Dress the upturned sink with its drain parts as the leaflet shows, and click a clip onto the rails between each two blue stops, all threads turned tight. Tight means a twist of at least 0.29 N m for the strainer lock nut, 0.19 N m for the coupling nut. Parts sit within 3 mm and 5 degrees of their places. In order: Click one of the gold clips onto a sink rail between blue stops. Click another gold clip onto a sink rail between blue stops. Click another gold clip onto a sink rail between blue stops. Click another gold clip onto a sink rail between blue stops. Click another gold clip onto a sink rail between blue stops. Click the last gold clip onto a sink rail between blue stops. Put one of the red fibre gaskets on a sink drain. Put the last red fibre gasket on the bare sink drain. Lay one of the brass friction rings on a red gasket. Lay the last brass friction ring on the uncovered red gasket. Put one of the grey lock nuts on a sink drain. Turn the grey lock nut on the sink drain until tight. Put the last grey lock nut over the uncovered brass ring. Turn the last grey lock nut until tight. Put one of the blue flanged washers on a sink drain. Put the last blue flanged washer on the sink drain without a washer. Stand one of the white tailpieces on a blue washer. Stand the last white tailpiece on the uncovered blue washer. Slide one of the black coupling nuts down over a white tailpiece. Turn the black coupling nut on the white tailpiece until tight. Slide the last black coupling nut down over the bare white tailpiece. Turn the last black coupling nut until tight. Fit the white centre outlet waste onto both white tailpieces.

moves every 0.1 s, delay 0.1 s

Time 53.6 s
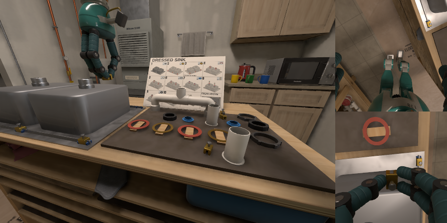C520 R454501335501600500470500404012t500486645i512515646m488515646e532441329 L419461275501600500570499571126t500575645i512426647m488426647e406431208 E454520

B533525517
B527520513
B520515510
B512509506
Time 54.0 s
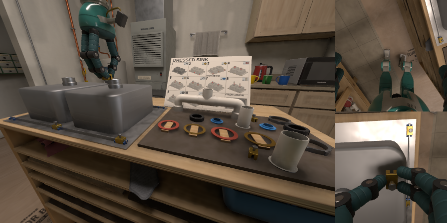C520 R454501335501600500470500404012t500486645i512515646m488515646e530441329 L419461275501600500570499571126t500575645i512426647m488426647e405431208 E454520

B505503503
B507502503
B516505507
B528509511
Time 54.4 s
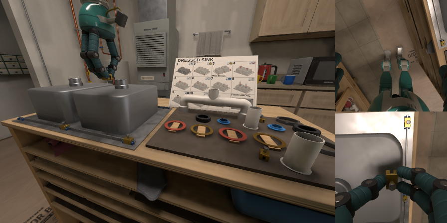C520 R454500335500600500470500404012t500486645i512515646m488515646e528441329 L420460275501600500570499571126t500575645i512426647m488426647e403432208 E454520

B539513516
B547517520
R498500501 B553519523
B558520524
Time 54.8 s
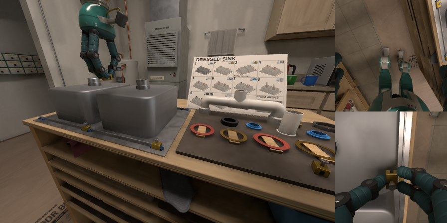C520 R454501335500600500470500404012t500486645i512515646m488515646e532441328 L419461275501600500570499571126t500575645i512426647m488426647e406432207 E454520

B561520525
B561521526
B558521526
B554519524
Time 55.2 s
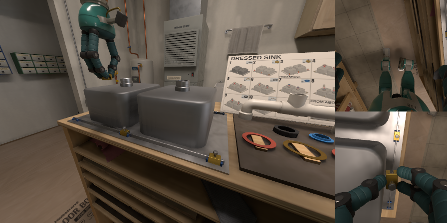C520 R454501335501600500470500404012t500486645i512515646m488515646e532441327 L419461275501600500570499571126t500575645i512426647m488426647e406431207 E454520

B549516521
B541514517
B532511513
B522507509
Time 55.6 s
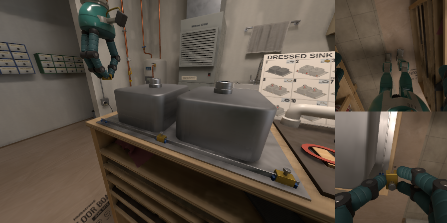C520 R454501335501600500470500404012t500486645i512515646m488515646e530441328 L419461275501600500570499571126t500575645i512426647m488426647e405431207 E454520

B511503505
hold
hold
hold
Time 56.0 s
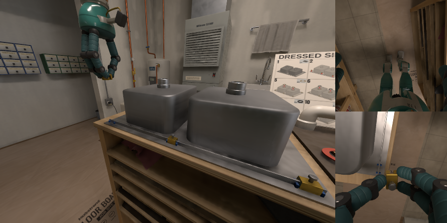C520 R454501335501600500470500404012t500486645i512515646m488515646e528441329 L419461275501600500570499571126t500575645i512426647m488426647e403432208 E454520

hold
hold
hold
hold
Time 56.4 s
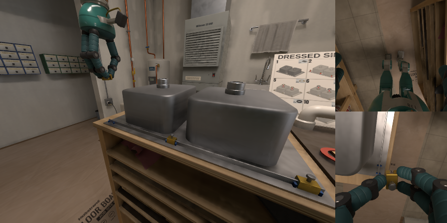C520 R454501335500600500470500404012t500486645i512515646m488515646e528441329 L419461275501600500570499571126t500575645i512426647m488426647e403432208 E454520

hold
hold
R499501501
R497502504500501500500
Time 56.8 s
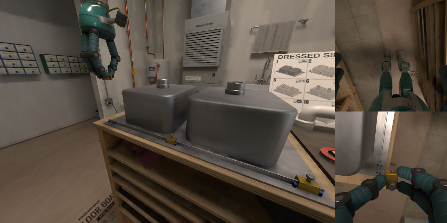C520 R454501335500600500470500404012t500486645i512515646m488515646e528441329 L419461275501600500570499571126t500575645i512426647m488426647e403432208 E454520

R494505508500503500500
R490512515500507500500
R486519521500509500500
R483525524500510500500
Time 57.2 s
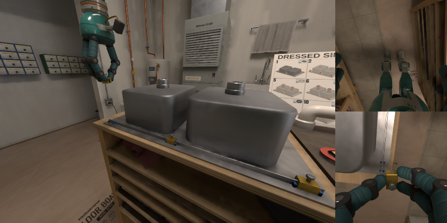C520 R450505340500600500464500407012t500486645i512515646m488515646e525443329 L419461275501600500570499571126t500575645i512426647m488426647e403432208 E454520

R483528523500511501500
R487528519500509501500
R491524514500506500500
R495518508t500503499
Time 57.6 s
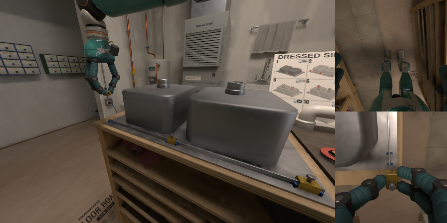C520 R444516350500600500451500413012t500486645i512515646m488515646e516451328 L419461275501600500570499571126t500575645i512426647m488426647e403431208 E454520

R497511503
R499505500
hold
hold
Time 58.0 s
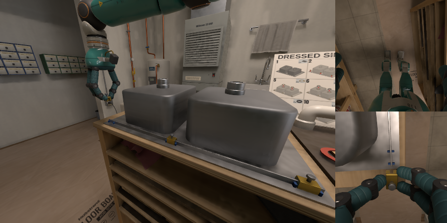C520 R443521351500600500450500414012t500486645i512515646m488515646e513455328 L419461275501600500570499571126t500575645i512426647m488426647e403431208 E454520

hold
R501504499500499500500
R503510499500498500500
R504519498500497501500
R504524498500497501500
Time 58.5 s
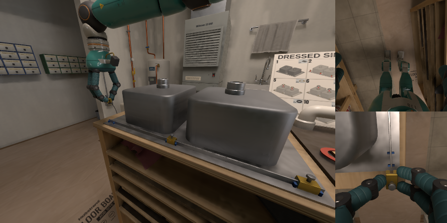C520 R444523351500600500451500413012t500486645i512515646m488515646e514456328 L419461275501600500570499571126t500575645i512426647m488426647e403432208 E454520

R503527498500498500500
R501525499
R500520499500499500500
R500512500
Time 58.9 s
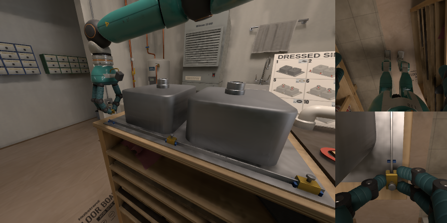C520 R445534350500600500454500411012t500486645i512515646m488515646e515461329 L419461275501600500570499571126t500575645i512426647m488426647e403432208 E454520

R500505500
R500501500
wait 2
R499501500t500505498i500495498m500496499
hold
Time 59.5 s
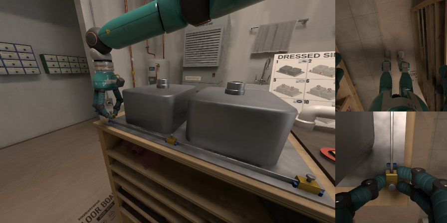C520 R445537350500600500455500411012t500486645i512515646m488515646e515462329 L419461275501600500570499571126t500575645i512426647m488426647e403431208 E454520

R499502501
R499504501
R499507500
R500507500
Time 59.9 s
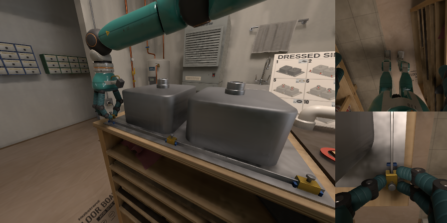C520 R444538350500600500454500411012t500486645i512515646m488515646e514463329 L419461275501600500570499571126t500575645i512426647m488426647e403432208 E454520

R500506500
R500505500
hold
hold
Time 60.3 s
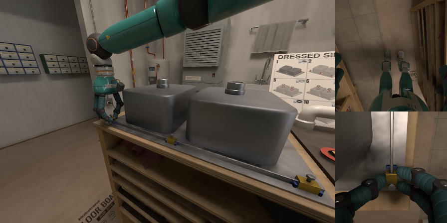C520 R444541350500600500455500411012t500486645i512515646m488515646e514465329 L419461275501600500570499571126t500575645i512426647m488426647e403432208 E454520

hold
R500502500t500511496i500491497m500492497
R500505500t500518492i500486494m500486494
R500508500t500521490i500483493m500483493
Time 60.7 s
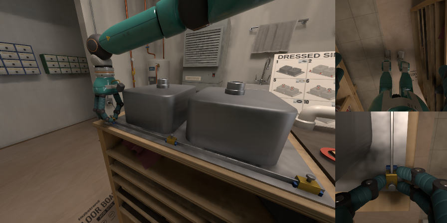C520 R444541350500600500455500411012t500486645i512515646m488514646e514465329 L419461275501600500570499571126t500575645i512426647m488426647e403432208 E454520

R499510500t500521489i500482492
R499512500t500524487i500480491m500482492
R500514500t500528484i500477489m500478490
R500514500t500532480i500475489m500475488
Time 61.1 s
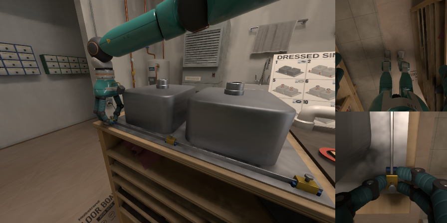C520 R444543350499600500454500411009t500487645i512514645m488513645e513466329 L419461275501600500570499571126t500575645i512426647m488426647e403432208 E454520

Rt500534478i500474488m500474487
R499508500t500534477i500473487m500473486
R499503500t500534477
R499499500m500472486
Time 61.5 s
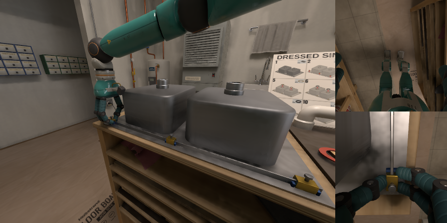C520 R444543350499600500455500411009t500488644i512514645m488513645e513466329 L419461275501600500570499571126t500575645i512426647m488426647e403432208 E454520

R499496500
R498496500t500535477i500472486
hold
Rt500534477
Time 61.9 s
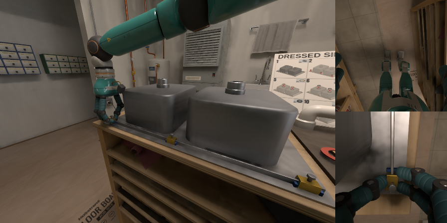C520 R445542350500600500455500411009t500488644i512514645m488513646e514465329 L419460275501600500570499571126t500575645i512426647m488426647e403431208 E454520

Rt500533478i500473486m500473486
Rt500526485i500479491m500479490
R498498500t500509496i500493497m500492497
Rt500499500i500501500m500501500
Rt500498500i500502500m500502500
R499499500t500498500i500503500m500503500
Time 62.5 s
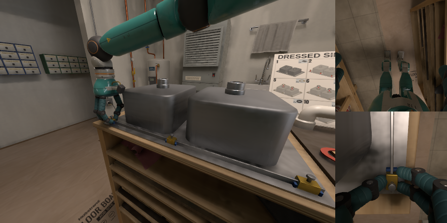C520 R444542350500600500455500411011t500486645i512515646m488514646e514466329 L419460275501600500570499571126t500575645i512426647m488426647e403431208 E454520

Rt500497500i500503500m500504500
Rt500493500i500506500m500505500
Rt500493500i500504500m500505500
hold
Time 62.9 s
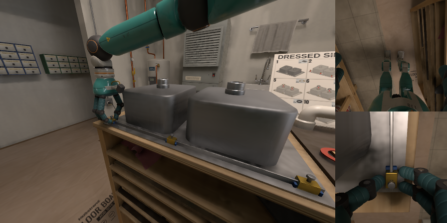C520 R444542350500600500455500411019t500482645i512519646m488518646e514465329 L419461275501600500570499571126t500575645i512426647m488426647e403431208 E454520

R501501500i500501501m500502501
hold
R501501500
hold
hold
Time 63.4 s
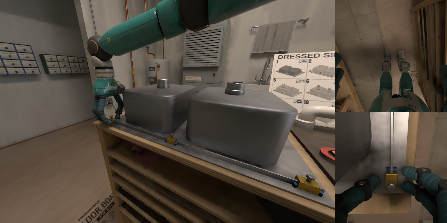C520 R445542350500600500455500411028t500477645i512522647m488522647e514465329 L419461275501600500570499571126t500575645i512426647m488426647e403432208 E454520

R500497500
R500493500
R500487500
R500482499
R499474498
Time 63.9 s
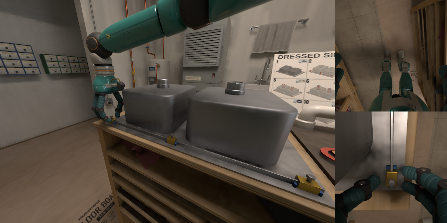C520 R445539350500600500455500411028t500477645i512522647m488522647e514464329 L419461275501600500570499571126t500575645i512426647m488426647e403431208 E454520

R498467495500499500500
R495464488500495500500
R493465481500489500500t500496501i500504500m500505500
R493469473500481500500t500487501i500513500m500513500
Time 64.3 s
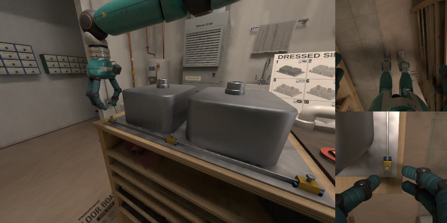C520 R443526347499600500457500410028t500477645i512522647m488522647e515457329 L419461275501600500570499571126t500575645i512426647m488426647e403431208 E454520

R493473468500474500500t500479501i500521500m500521500
R497478466500467500500t500474500i500526500m500526500e499484496
R501482466500461500500t500473499i500528499m500528499
R508485469501457500500t500475499i500525499m500525499
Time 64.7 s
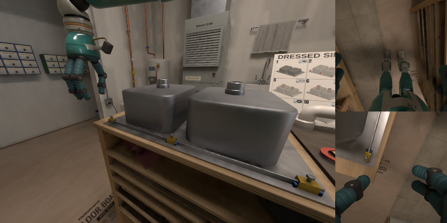C520 R441514334500600500494500400065t500458646i512540647m488540647e515449327 L419461275501600500570499571126t500575645i512426647m488426647e403432208 E454520

R515486472500457500500
R523485475500460500500
R528486478500464500500
R528488482500471500500
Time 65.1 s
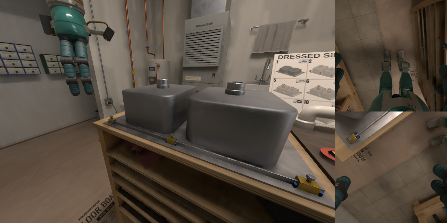C520 R447507321500600500555500417113t500434646i512564647m488564647e521445329 L419461275501600500570499571126t500575645i512426647m488426647e403432208 E454520

R526490486500479499500m500501500
R520493490500487499500
R514496494499494500500
R507499497499498500500
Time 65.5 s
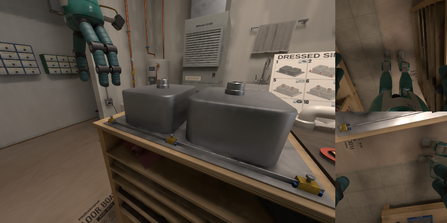C520 R458503314500600501580500440115t500433645i512565646m488565646e530443331 L419461275501600500570499571126t500575645i512426647m488426647e403432208 E454520

hold
R500500500
hold
hold
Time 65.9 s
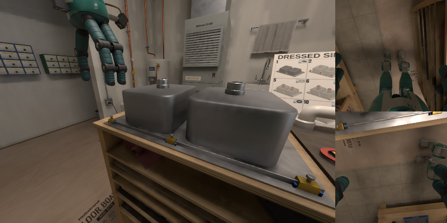C520 R460502314500600500581500441115t500433645i512565646m488566646e532443331 L419461275501600500570499571126t500575645i512426647m488426647e403432208 E454520

hold
hold
R499499501
hold
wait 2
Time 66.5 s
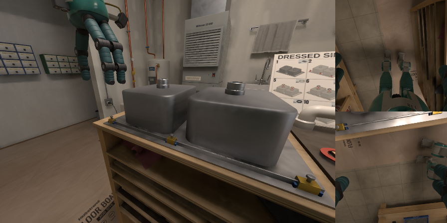C520 R459502314500600500581500441115t500433645i512565646m488566646e532443331 L419461275501600500570499571126t500575645i512426647m488426647e403432208 E454520

B497499496
B490495485
B479491469
R504499499 B469487454
B461483443
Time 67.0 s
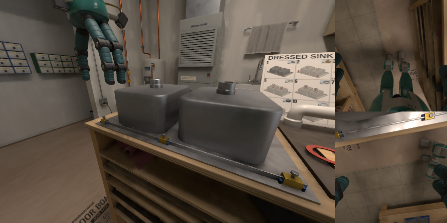C520 R459502314501600500581499441115t500433645i512565646m488566646e533443331 L419461275502600500570499571126t500575645i512426647m488426647e404431208 E454520

B456481435
B454481432
B454482433
B458483438
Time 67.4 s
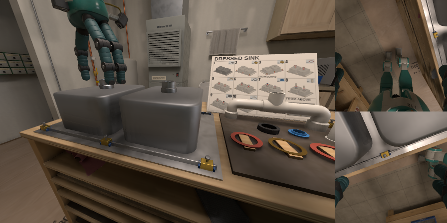C520 R459502314500600500581500441115t500433645i512565646m488566646e532443331 L420461275501600500570499571126t500575645i512426647m488426647e403432208 E454520

B465485447
B474489460
B484493476
B493497490
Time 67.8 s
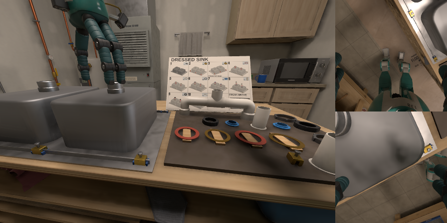C520 R459502314499600500581500441115t500433645i512565646m488566646e531443331 L420460275501600500570500571126t500575645i512426647m488426647e402432208 E454520

B497496492
B493490484
B487483471
B481477460
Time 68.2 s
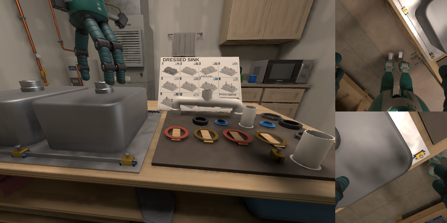C520 R459502314500600500581500441115t500433645i512565646m488566646e533443331 L419461275502600500570499571126t500575645i512426647m488426647e404432208 E454520

B476473451
B473470446
B472468443
B473468442
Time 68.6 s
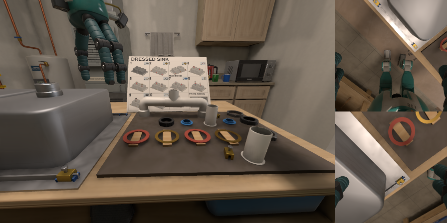C520 R459502314500600500581500441115t500433645i512565646m488566646e532443331 L419461275501600500570499571126t500575645i512426647m488426647e403432208 E454520

B474469444
B475472449
R499500499 B479475456
B483480464
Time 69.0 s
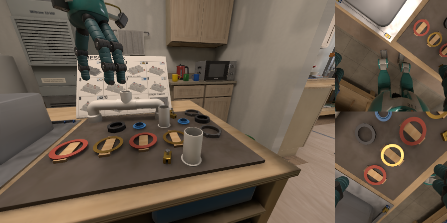C520 R459502314500600500581500441115t500433645i512565646m488566646e532443331 L420461275501600500570499571126t500575645i512426647m488426647e403431208 E454520

B488486475
B494493487
hold
hold
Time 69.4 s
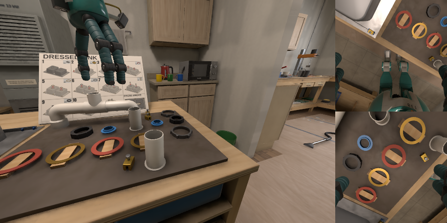C520 R459502314499600500581500441115t500433645i512565646m488566646e531443331 L420461275501600500570500571126t500575645i512426647m488426647e402432208 E454520

hold
hold
hold
hold
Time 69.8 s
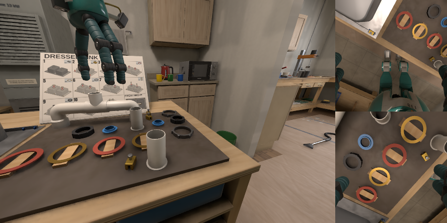C520 R459502314500600500581500441115t500433645i512565646m488566646e532443331 L419461275501600500570499571126t500575645i512426647m488426647e403432208 E454520

hold
hold
hold
hold
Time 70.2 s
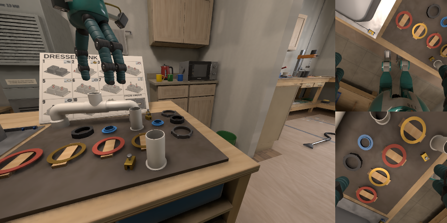C520 R459502314500600500581500441115t500433645i512565646m488566646e532443331 L419461275501600500570499571126t500575645i512426647m488426647e403432208 E454520

R501504497500498500500
R502509493500496500500
R504515488500490500500
R505521483500483500500
